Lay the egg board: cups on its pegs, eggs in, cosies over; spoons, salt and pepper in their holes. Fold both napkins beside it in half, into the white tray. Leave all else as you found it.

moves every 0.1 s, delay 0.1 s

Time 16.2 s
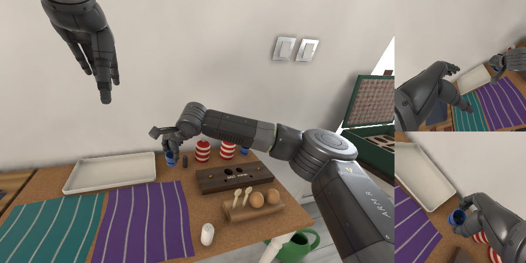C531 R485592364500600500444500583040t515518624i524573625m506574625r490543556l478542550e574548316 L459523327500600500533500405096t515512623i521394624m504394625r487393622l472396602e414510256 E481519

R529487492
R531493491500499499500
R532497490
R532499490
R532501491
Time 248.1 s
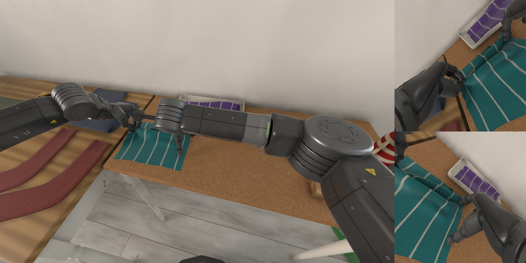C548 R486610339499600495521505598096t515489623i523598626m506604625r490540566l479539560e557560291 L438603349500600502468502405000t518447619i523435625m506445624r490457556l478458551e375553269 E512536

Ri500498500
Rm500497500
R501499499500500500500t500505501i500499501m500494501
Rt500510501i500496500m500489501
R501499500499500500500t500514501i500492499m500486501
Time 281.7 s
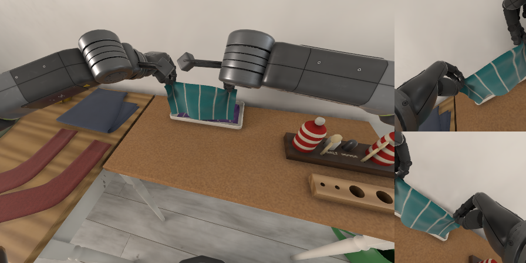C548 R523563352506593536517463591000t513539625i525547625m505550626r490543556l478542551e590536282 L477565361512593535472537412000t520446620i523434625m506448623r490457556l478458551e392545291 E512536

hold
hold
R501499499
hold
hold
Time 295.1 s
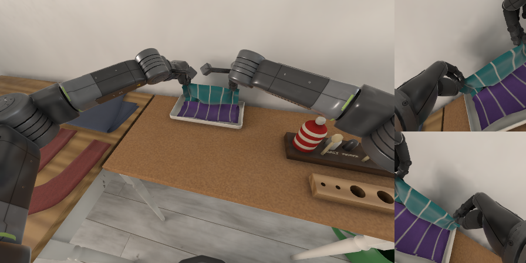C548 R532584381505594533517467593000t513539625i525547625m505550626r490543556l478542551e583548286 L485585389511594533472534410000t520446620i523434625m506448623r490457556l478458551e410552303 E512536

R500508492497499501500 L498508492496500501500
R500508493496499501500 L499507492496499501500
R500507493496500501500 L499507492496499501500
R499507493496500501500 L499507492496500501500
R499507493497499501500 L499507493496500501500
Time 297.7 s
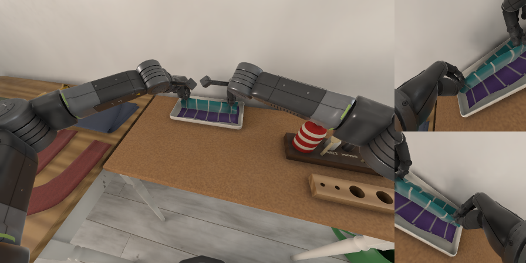C548 R530595373502597522516478596000t513539625i525547625m505550626r490543556l478542551e586554286 L483595381508597521472522406000t520446620i523434625m506448623r490457556l478458551e407555302 E512536

R499505492502499500500e504501499 L499505492502500500500
R498505492503499499500 L498505492502500500500
R499505492 L498506491503500499500
R499506492502500500500 L499506491503499499500
R499507492503500500500 L499506492503499499500
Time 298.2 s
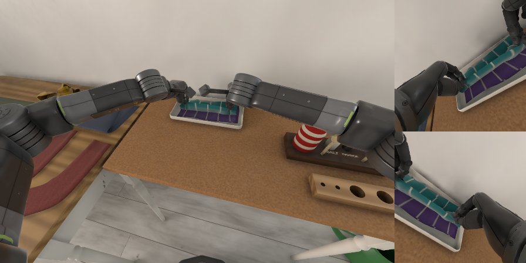C548 R529597370502597526515474595000t513539625i525547625m505550626r490543556l478542551e588554285 L482598377509596525473527407000t520446620i523434625m506448623r490457556l478458551e404557300 E512536

R499507492 L499507492
R499506492503500499500 L499507492502500500500
R499506493503500499500 L499507493503500500500
R499507493503500499500 L499507493503500499500
R500506494502500500500 L499506494503500499500
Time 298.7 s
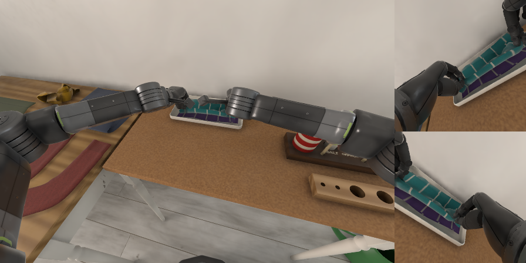C548 R528601367503595531515469594000t513539625i525547625m505550626r490543556l478542551e590558284 L482602374509595529474531408000t520446620i523434625m506448623r490457556l478458551e401560298 E512536

R500504495502499500500 L499504495
R500503495502499500500 L499504495502500500500
R500503496 L500503496
R501502497501500499500 L500502497501500500500
R501501498
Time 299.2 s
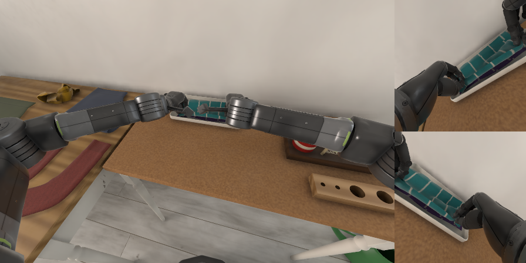C548 R528604365503594533514467593000t513539625i525547625m505550626r490543556l478542551e591559284 L481605372510594532475534409000t520446620i523434625m506448623r490457556l478458551e400562297 E512536

hold
hold
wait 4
R501497500 L501497499
R501494501500500501500 L501495500
R501492502 L501492502
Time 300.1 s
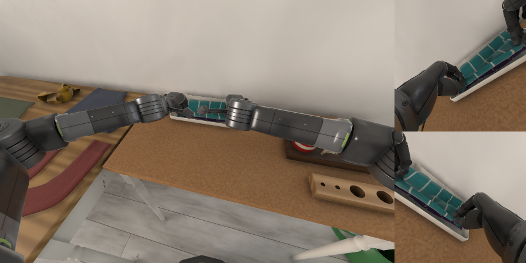C548 R528604365504594534514466593000t513539625i525547625m505550626r490543556l478542551e590559284 L481605372510594532474534409000t520446620i523434625m506448623r490457556l478458551e400562297 E512536

R502490502 L502490503
R502488504499500500500 L502487504499500501500
R503485505e498490502 L502485504
R503484506499501501500e497489502 L502484505499500501500
R503484506499501501500 L502484506
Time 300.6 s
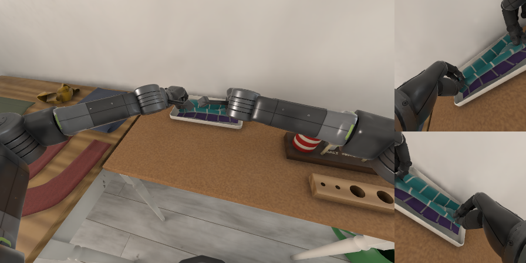C548 R529598368503595532514468594000t513539625i525547625m505550626r490543556l478542551e590555284 L482599374509595531474532409000t520446620i523434625m506448623r490457556l478458551e401559298 E512536

R503483507499500501500 L503483507499500501500
R503484507 L503484508
R504485509 L503485509
R503486510 L503486509
R504486511 L503486510
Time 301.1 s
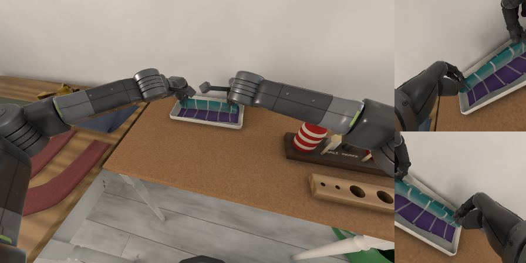C548 R530591373502595531515469594000t513539625i525547625m505550626r490543556l478542551e588552285 L483592379508595530474531409000t520446620i523434625m506448623r490457556l478458551e404555300 E512536

R504487511501500500500 L504486510501500500500
R505487511 L504487511e509492505
R504488511 L504487511501500500500
R504488512502500500500 L504488511501500500500
R505489513 L504488512
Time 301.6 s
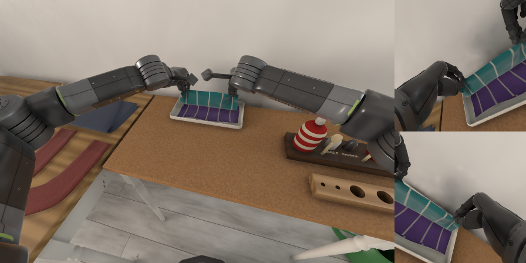C548 R531585379502595532515468594000t513539625i525547625m505550626r490543556l478542551e585550286 L485586385508595531474532409000t520446620i523434625m506448623r490457556l478458551e408552302 E512536

R505490513502499500500 L504489512502499500500
R505490513502499500500 L505489513
R505493512503499500500e494497502 L504491512502499500500
R505494512503499500500 L505492511503499499500
R505496510502498500500 L504494509503498500500
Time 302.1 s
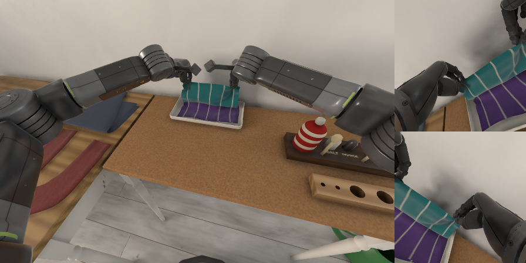C548 R533582386502593535513465593000t513539625i525547625m505550626r490543556l478542551e583548287 L487582392508594534475535410000t520446620i523434625m506448623r490457556l478458551e413550305 E512536

R505499508501498501500 L504497507
R504501506 L503498505501498501500
R503502504500499501500 L503499502
L502499500500499501500
hold
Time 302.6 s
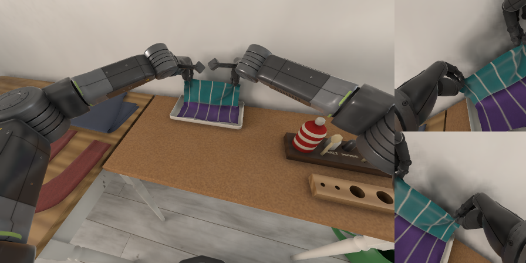C548 R535582390500593536512465593000t513539625i525547625m505550626r490543556l478542551e582550287 L488582395507593535477536410000t520446620i523434625m506448623r490457556l478458551e416550306 E512536

hold
L500499499
hold
hold
hold
hold
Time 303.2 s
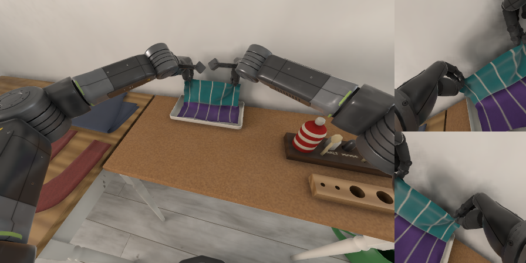C548 R534582390500593536512465593000t513539625i525547625m505550626r490543556l478542551e582550287 L488582395506593535477536409000t520446620i523434625m506448623r490457556l478458551e417550306 E512536

hold
R501500498 L500499498
R501501498500499500500 L500501497500499500500
R500503497 L500503496
R500504497499499501500 L500504495499499500500
R500506496498498501500 L499505494498498500500
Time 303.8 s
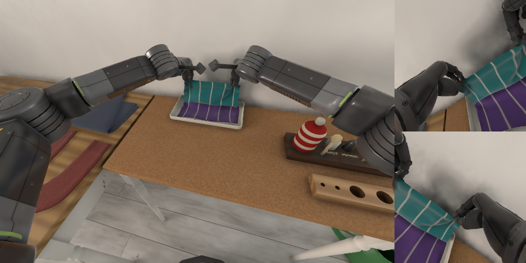C548 R534584389500593536511465593000t513539625i525547625m505550626r490543556l478542551e582550287 L488583394506593535478535409000t520446620i523434625m506448623r490457556l478458551e416551306 E512536

R500507495 L499507492498498500500
R500508494498498500500 L499508491498498501500
R500508493498499500500 L499508491498498501500
R499506493497498500500 L498507492497498500500
R499506494497498500500 L498507491496499500500
